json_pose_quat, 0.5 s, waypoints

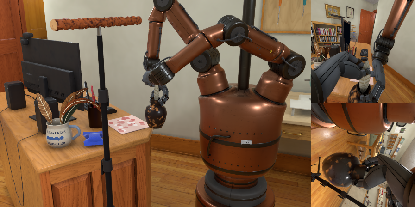R 182 -355 192, 68 -14 -72, 16 99 -4, 43, tips 13 12 105, 18 67 106, 3 67 105, -10 64 103. L 192 -355 292, -85 0 -52, 7 99 -12, 0, tips 13 -31 105, 18 -42 106, 3 -42 105, -11 -40 103. Camera 1413 154 598, -88 -37 -30, -38 92 -1
{"right": {"position": [0.182, -0.355, 0.192], "rotation": [0.369, 0.065, 0.926, -0.048], "gripper": 0.043, "thumb": [0.013, 0.012, 0.105], "index": [0.018, 0.067, 0.106], "middle": [0.003, 0.067, 0.105], "ring": [-0.010, 0.064, 0.103]}, "left": {"position": [0.192, -0.355, 0.292], "rotation": [0.488, -0.062, -0.870, 0.034], "gripper": 0.000, "thumb": [0.013, -0.031, 0.105], "index": [0.018, -0.042, 0.106], "middle": [0.003, -0.042, 0.105], "ring": [-0.011, -0.040, 0.103]}}

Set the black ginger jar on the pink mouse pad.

{"right": {"position": [0.181, -0.355, 0.193], "gripper": 0.028, "thumb": [0.015, 0.050, 0.092], "index": [0.017, 0.044, 0.100], "middle": [0.004, 0.055, 0.102], "ring": [-0.010, 0.058, 0.102]}, "left": {"position": [0.192, -0.355, 0.287], "thumb": [0.013, -0.048, 0.099], "index": [0.017, -0.036, 0.103], "middle": [0.004, -0.037, 0.102], "ring": [-0.010, -0.039, 0.102]}}
